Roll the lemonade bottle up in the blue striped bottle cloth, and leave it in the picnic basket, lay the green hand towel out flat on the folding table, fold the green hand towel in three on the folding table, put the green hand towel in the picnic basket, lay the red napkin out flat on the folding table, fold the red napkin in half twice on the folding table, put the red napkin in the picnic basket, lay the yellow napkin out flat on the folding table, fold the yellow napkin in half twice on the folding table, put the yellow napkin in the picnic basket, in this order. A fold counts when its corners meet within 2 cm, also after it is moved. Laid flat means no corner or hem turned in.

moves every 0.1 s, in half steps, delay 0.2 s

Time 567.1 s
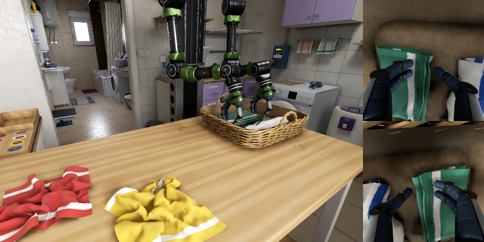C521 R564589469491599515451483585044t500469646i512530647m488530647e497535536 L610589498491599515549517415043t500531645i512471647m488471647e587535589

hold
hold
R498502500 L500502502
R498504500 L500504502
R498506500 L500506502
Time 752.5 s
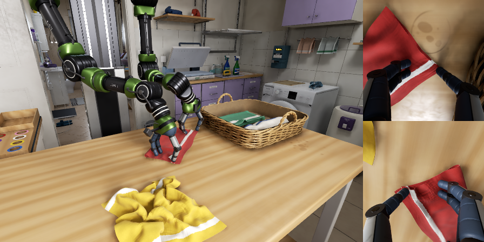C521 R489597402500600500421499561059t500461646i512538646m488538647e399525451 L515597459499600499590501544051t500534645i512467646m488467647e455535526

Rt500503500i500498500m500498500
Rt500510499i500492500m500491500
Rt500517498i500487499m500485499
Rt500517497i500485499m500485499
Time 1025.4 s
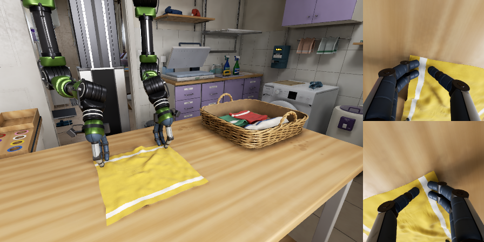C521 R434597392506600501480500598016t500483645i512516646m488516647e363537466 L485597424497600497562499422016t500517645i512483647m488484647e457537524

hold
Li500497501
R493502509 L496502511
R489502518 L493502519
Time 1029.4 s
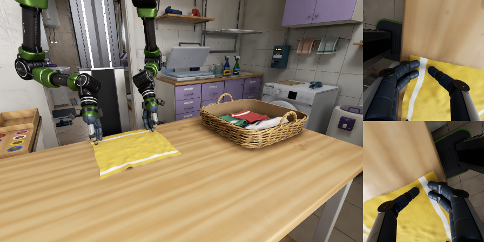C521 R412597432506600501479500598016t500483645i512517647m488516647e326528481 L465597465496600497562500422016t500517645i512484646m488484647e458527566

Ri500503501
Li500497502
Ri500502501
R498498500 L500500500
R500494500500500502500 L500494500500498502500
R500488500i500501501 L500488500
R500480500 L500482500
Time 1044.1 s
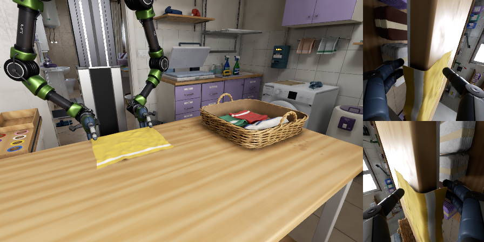C521 R407605438548553430472585545077t500452646i512546647m488546647e316529480 L461605472542553426528415455078t500548646i512453647m488453647e466529572

R500498500t500506500i500495500m500495500 L500498500t500495500i500506500m500505500
R500494500t500512500i500489500m500488500 L500494500t500488500i500512500m500511500
R498488500i500489500 L500488500i500512500m500511500
R498486500t500511500i500489500m500489500 L498486502t500488500i500511500m500512500
R496488503t500504499i500497499m500497499 L499488504t500497499i500503499m500503499
R497490505t500501500i500499500m500499500 L497490505t500499500i500501500m500501500
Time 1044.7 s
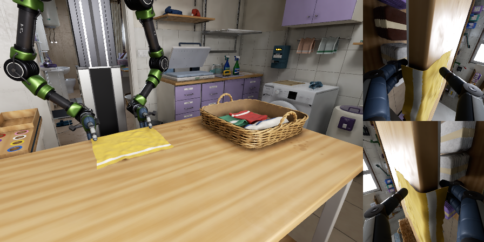C521 R407604438548553430473585545060t500461646i512538647m488538647e315529480 L461604472542553426528415455060t500539646i512462647m488461647e466529573

R497492509t500503499i500497499m500497499 L495492507t500497499i500503499m500503499
R492496515t500509499i500492499m500491499 L490494514t500490499i500509499m500509499
R487498522t500515497i500487498m500486498 L485498521t500485497i500514498m500514498
R484498527t500514496i500486497m500485497 L482498527t500486496i500515497m500515497
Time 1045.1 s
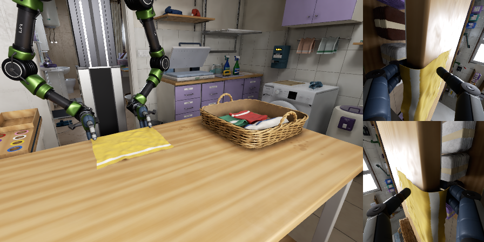C521 R407603439548553430472585545053t500465645i512536647m488536647e314528479 L461603472541553426528415455054t500535645i512464647m488464647e467529574

R482496527t500495501i500497499m500497499 L482496527t500505501i500503499m500503499
R484490525t500491502 L484490525t500510502m500502499
R487488518t500490503i500499500m500499500 L489486520t500511503m500502500
R492486512503500504500t500496501 L494486513502500502500t500504501m500500501
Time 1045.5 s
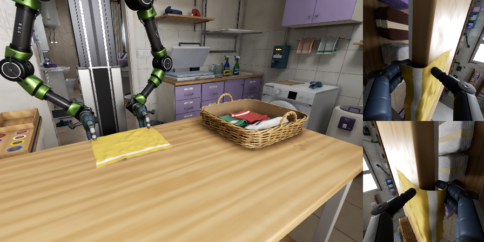C521 R405603441548552429473585545038t500476643i512532647m488532647e315528473 L459603475542553426528415455038t500523643i512468647m488468647e473529570

R495484509505500503500 L495484509504500501500
R495480509505500503500 L495480507505500503500i500500501
R495478509505500503500 L495480509505500503500
R493478509505500503500 L496478511507500503500m500500499
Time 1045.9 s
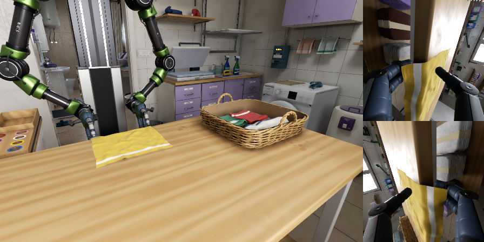C521 R403601444547554430472584546046t500468646i512531646m488531647e314527468 L458601478541554426528416454047t500533646i512469646m488469647e477527569

R493478509505500503500 L494478511
R495478509507500503500 L493478509507500503500
R495480507507500503500 L495480507505500503500
R497482505505500503500 L497482505505500503500
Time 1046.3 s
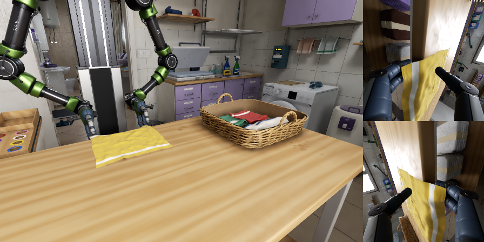C521 R402598446546556432470583548046t500468646i512531646m488531647e312525464 L457598479540557428530418452046t500533646i512469647m488469647e481526569

R499486504505500503500 L496486503505500503500
L498490502
hold
hold
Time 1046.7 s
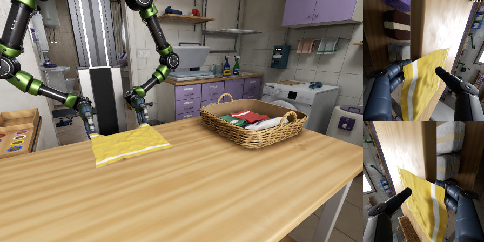C521 R402595446545559433469581550046t500468646i512531646m488531647e310524463 L456595480539559430531419450046t500533646i512469647m488469646e484524570

hold
Rt500502500i500499500m500498500 L500500500t500498500i500502500m500501501
R498500502502500502500t500505500i500495500m500495500 L498502502502500502500t500495500i500506500m500504501
R498502502505500503500 L498504502505500503500t500495500m500505500
R498504502507500503500t500505500i500495500m500495500 L499504504507500503500t500495500i500506500m500506500
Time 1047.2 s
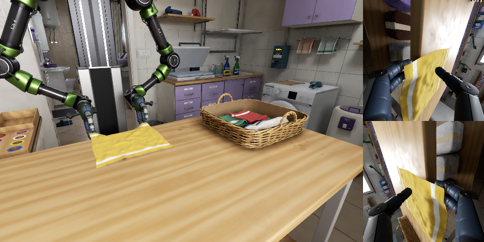C521 R402595447545560434468580551045t500468646i512531646m488531647e309524462 L456594480539560430532420449046t500532646i512469647m488469646e484524571

R498506502507500503500t500505500i500495500m500495500 L499506504507500503500t500495500i500506500m500506500
R497506505505500503500t500505500i500495500m500495500 L497506505505500503500t500495500i500506500m500505500
R497506505505500503500t500505500i500495500m500495500 L497506505505500503500t500495500i500506500m500506500
R497506505505500503500t500505500i500495500m500495500 L497506505505500503500t500495500i500506500m500506500
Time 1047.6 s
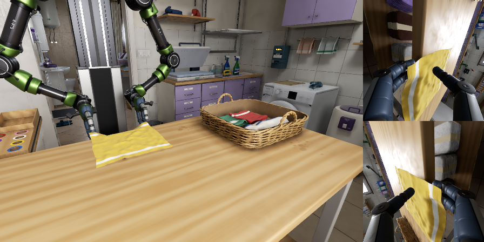C521 R402595447544563436467578553034t500474646i512525646m488525647e308523463 L456595481538563432533422447034t500526646i512476647m488475647e484524571

R497506505507500503500t500505500i500495500m500495500 L497504505507500503500t500495500i500506500m500506500
R497504505507500503500t500505500i500495500m500495500 L497504505507500503500t500495500i500506500m500506500
R497504505507500503500t500505500i500495500m500495500 L497504505505500503500t500495500i500506500m500506500
R497504505505500503500t500505500i500495500m500495500 L497504505505500503500t500495500i500506500m500506500
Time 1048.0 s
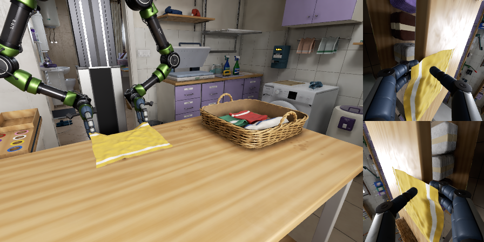C521 R401596447543565437466576555022t500480645i512519646m488519647e308523462 L456596481537565434534424445021t500520646i512483647m488482647e484524571

R497504505505500503500t500505500i500495500m500495500 L497506505505500503500t500495500i500506500m500506500
R497506505505500503500t500505500i500495500m500495500 L497506505505500505500t500495500i500506500m500506500
R497506505505500503500t500505500i500495500m500495500 L499506504507500503500t500495500i500506500m500506500
R497504505505500503500t500505500i500495500m500495500 L499504504505500503500t500495500i500506500m500506500
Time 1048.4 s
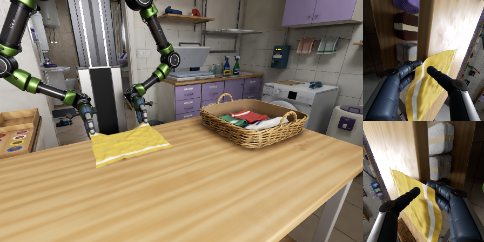C521 R401597448542568439464574558011t500486646i512514647m488514647e308523462 L455597482536568436536426442008t500514646i512490647m488488647e485523571

R497504507t500505500i500495500m500495500 L497504505t500495500i500506499m500506499
R497504507502500502500t500505500i500495500m500495500 L497504507502500502500t500495500i500505499m500506499
Rt500505500i500495500m500495500 L497504505t500494499m500505499
R499504504t500505500i500495500m500494500 Lt500493499
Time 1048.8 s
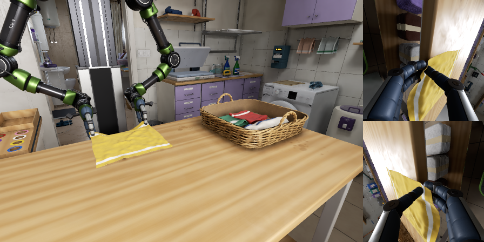C521 R400598449540570441463571560000t500492646i512508647m488508647e307522462 L455598483535570438537429441000t500509646i512496647m488495647e485523572

Rt500505499i500494499m500494499 L498502502t500493497i500507497m500506498
Rt500506497i500495498m500495498 Lt500487494i500512495m500510495
Rt500513494i500490496m500490495 Lt500482491i500516493m500515493
Rt500518491i500486493m500486493 Lt500483491
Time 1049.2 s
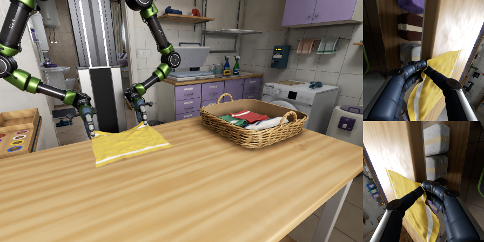C521 R400599450540570441463571560000t500494647i512506648m488506648e308523461 L455599483534571438537429440000t500508647i512496648m488496648e485523571

Rt500518491m500485493 Li500515493
hold
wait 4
R499484496502498500500 L504484497500502502500
R500470490504498501500 L507470495503502504500
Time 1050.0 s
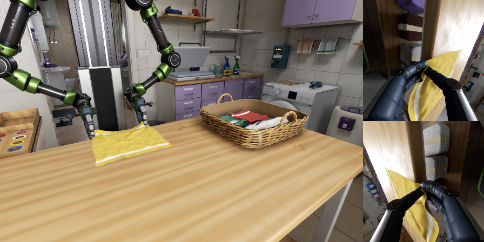C521 R400599450540570441463571560000t500495646i512505647m488505648e308523461 L454599483534571438537429440000t500507646i512498648m488497647e486523571

R500458486509498503500 L511458492507502507500
R501452484513498506500 L511454490510502509500
R503452483515498508500 L510452488514502510500
R507452481518500509500 L512452486516500512500
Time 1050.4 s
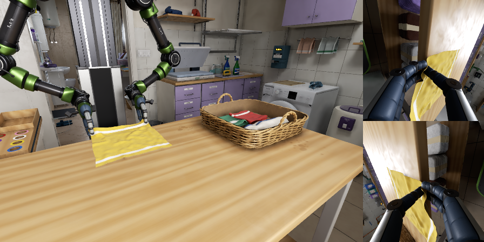C521 R400595448540573444462569562000t500495646i512505647m488505648e304521464 L456595482532573440538432438000t500507646i512498647m488497647e485521576

R509452480518500511500 L513452482518500511500
R511452478518500511500 L515452479518500511500
R512452476520500511500 L514452477518500513500
R514452475520500511500 L514452475518500513500
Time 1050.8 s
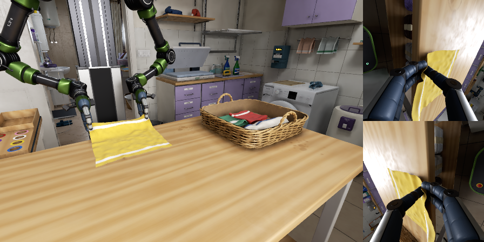C521 R401588445535580451458560568000t500495646i512504647m488505648e296518479 L457588480528580447542440432000t500507646i512498647m488497647e477519588

R516452473522500511500 L516452473518500513500
R518454473520498513500 L515452471520500513500
R517456471520498513500 L517456469520502513500
R519460468520498513500 L519460468520502513500
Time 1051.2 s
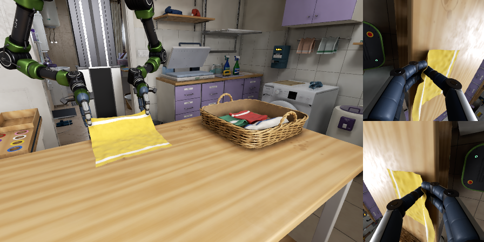C521 R403581442530587461455549575000t500495646i512504647m488505648e297518496 L459581477522587456546451426000t500507646i512498647m488497647e462519595

R521464466522500513500 L521466466523502514500
R522468464525500514500 L522468464523500514500
R524472462527498516500 L522470462525500516500
R524472460527498516500 L524472460525500516500
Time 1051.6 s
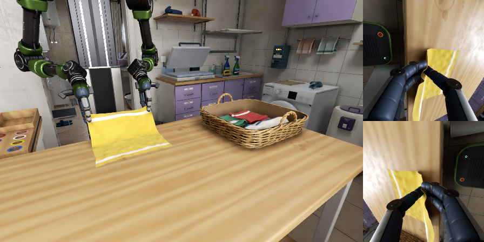C521 R406575437523593471452537580000t500495646i512504647m488505647e306522506 L462575472515593466549464421000t500507646i512498647m488497647e449522592

R526476459527498516500 L523474458527502516500
R527476457527498516500 L525478455527502516500
R527480457525498516500 L525482455527502516500
R527484455525498516500 L525486455527500518500
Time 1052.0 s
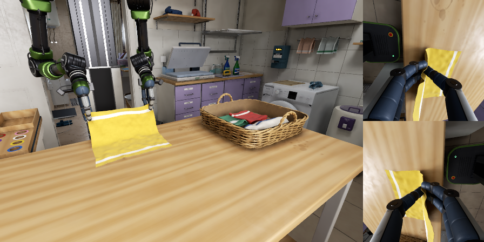C521 R409571431515598485449521584000t500495646i512504647m488504647e321529506 L466571466507598480552479417000t500507646i512498647m488497647e442529579

R525490457525500516500 L525490455525500516500
R525496457527500514500 L525494457525500516500
R525502457527500514500 L525500457523500516500
R525506457524500512500 L526506459523500516500
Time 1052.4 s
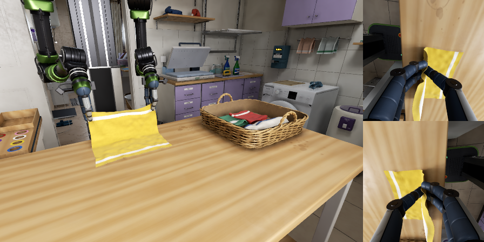C521 R413569424507600499447504585000t500495646i512504647m488504647e337534497 L469569459497600494553496415000t500507646i512498647m488497647e442535561

R525512457524500512500 L525512457521500517500
R523516458524500512500 L526516459521500517500
R524518460524500512500 L526520459521500517500
R522520460524500512500 L526522461521500517500
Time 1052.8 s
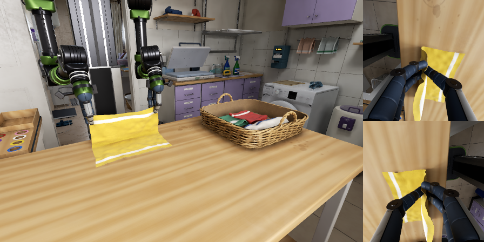C521 R417570417500599513448489584000t500495646i512504647m488504647e350537486 L473570452488599506552512416000t500507646i512498647m488498647e445537545

R522522462522502511500 L524522462521500515500
R520524464522502509500 L522524464519500515500
R519526466520502509500 L521526466516500513500
R519528468517500507500 L519528470514498512500
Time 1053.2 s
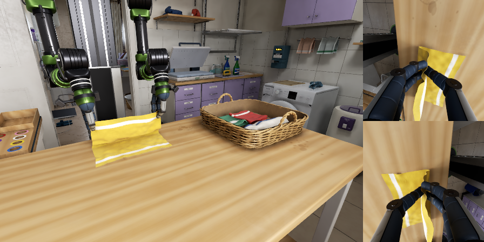C521 R421574411493596526449474582000t500495646i512504647m488504647e359536476 L477574446479596518551526418000t500507646i512498647m488498647e450536531

R517532471515500508500 L517532471512498510500
R517534471513500508500 L517534471512498510500
R516538473513500506500 L516538473512500510500
R514538475513500506500 L516538475512500508500
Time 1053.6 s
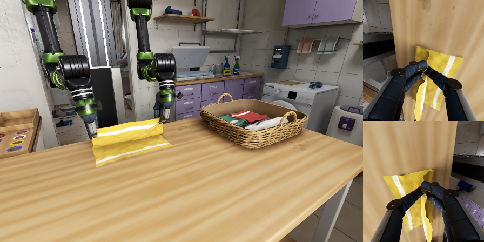C521 R424578406489593536451464579000t500495646i512504647m488504647e366534467 L480578441473593525549536421000t500507646i512498647m488498647e454534521

R509528482 L512528484509500507500
hold
R502504498 Lm500512494
hold
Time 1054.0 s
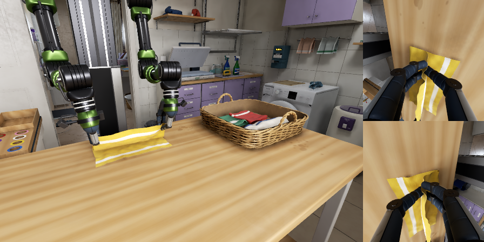C521 R426584402486590542452457576000t500495646i512504647m488504647e371532460 L483584437468589531547544423000t500507646i512499647m488498647e458532514

hold
hold
hold
hold
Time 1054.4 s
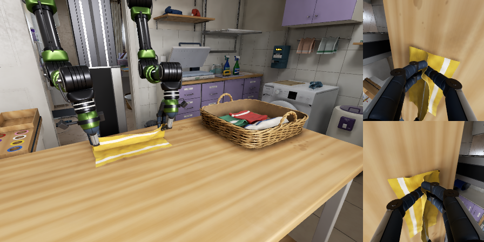C521 R426584402486590542452457576000t500495646i512504647m488504647e372532460 L483584437468589532547544424000t500507646i512499647m488498647e459531513

hold
hold
R500504500500502502500 L500504498
R501508496502502502500 L503508493
R503512491 L507512491502500502500
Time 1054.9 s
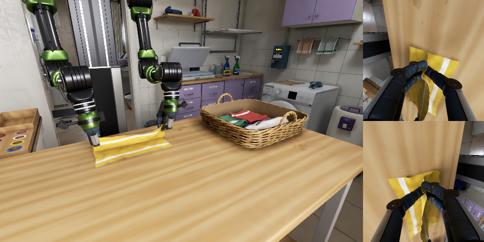C521 R426584402486590542452457576000t500495646i512504647m488504647e372532460 L483584437468589532547544424000t500507646i512499647m488498647e459531513

R505512491502502502500 L508512488502502502500
R503514491502502502500 L507514491
R503514493 L507514491502502502500
R503514493502500502500 L505514491
